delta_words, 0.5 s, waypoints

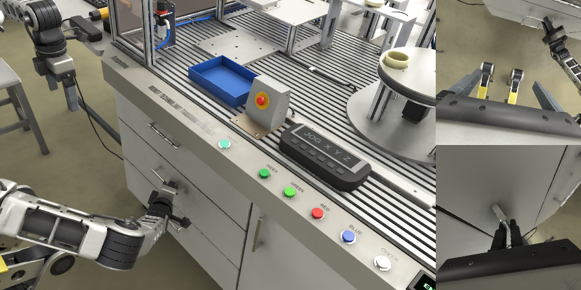R -100 907 843, 10 31 94, -30 91 -27, 10. L -362 552 815, 0 100 0, 67 0 -74, 110. Camera 1032, 4 65 76, 100 -6 0

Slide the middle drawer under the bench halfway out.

R left 105 down 2 near 96 tipaway 0 close 10 L right 0
